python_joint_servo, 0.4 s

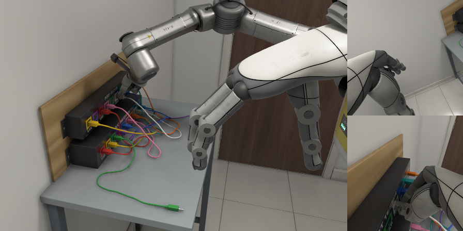R joints 101 43 -107 66 -111 86 -23, 791 -293 145, 55 -13 -83, -19 -98 3, 0, tips 17 39 133, 17 62 135, 7 49 68, -11 47 60. L joints 100 109 -66 109 -77 82 -154, 461 404 397, 0 0 -100, -100 0 0, 104, tips 9 10 133, 25 -112 135, 6 -113 135, -11 -113 131. Torso joints 675. Base. Camera 535 696 585, 6 -89 -46, -100 -9 4
right.servo_j([1.756, 0.745, -1.867, 1.149, -1.940, 1.506, -0.399])
right.gripper.move(0.000)
right.move_thumb(0.017, 0.039, 0.133)
right.move_index(0.017, 0.062, 0.135)
right.move_middle(0.007, 0.049, 0.068)
right.move_ring(-0.011, 0.047, 0.060)
left.servo_j([1.749, 1.902, -1.154, 1.899, -1.352, 1.430, -2.682])
left.gripper.move(0.104)
left.move_thumb(0.009, 0.010, 0.133)
left.move_index(0.025, -0.112, 0.135)
left.move_middle(0.006, -0.113, 0.135)
left.move_ring(-0.011, -0.113, 0.131)
torso.move(0.675)
base.move(0.000, 0.000, 0.000)

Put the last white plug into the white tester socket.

right.servo_j([1.763, 0.763, -1.866, 1.192, -1.940, 1.513, -0.372])
right.move_thumb(0.022, 0.077, 0.113)
right.move_index(0.025, 0.023, 0.113)
left.servo_j([1.750, 1.906, -1.153, 1.901, -1.350, 1.430, -2.683])
base.move(0.000, 0.000, 0.001)
